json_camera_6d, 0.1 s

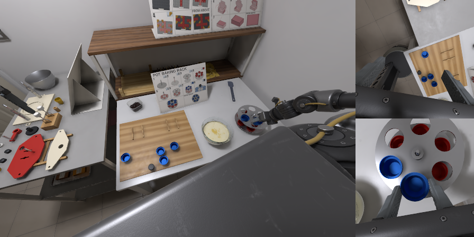R 509 13 758, -2 26 97, 100 -5 3, 52. L -449 22 315, 0 58 81, 31 -77 55, 110. Base. Head -26 54. Camera 1511, 0 -58 -81
{"right": {"position": [0.509, 0.013, 0.758], "rotation": [-0.054, -0.965, 0.258, 0.998, -0.048, 0.033], "gripper": 0.052}, "left": {"position": [-0.449, 0.022, 0.315], "rotation": [-0.949, -0.257, 0.181, 0.314, -0.773, 0.552], "gripper": 0.110}, "base": [0.000, 0.000, 0.000], "head": [-0.449, 0.948]}

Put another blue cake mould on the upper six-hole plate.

{"right": {"position": [0.509, 0.014, 0.760], "rotation": [-0.055, -0.964, 0.259, 0.998, -0.048, 0.034], "gripper": 0.040}, "left": {"position": [-0.449, 0.021, 0.316], "rotation": [-0.949, -0.257, 0.181, 0.314, -0.772, 0.552], "gripper": 0.110}, "base": [0.000, 0.000, 0.000], "head": [-0.448, 0.947]}
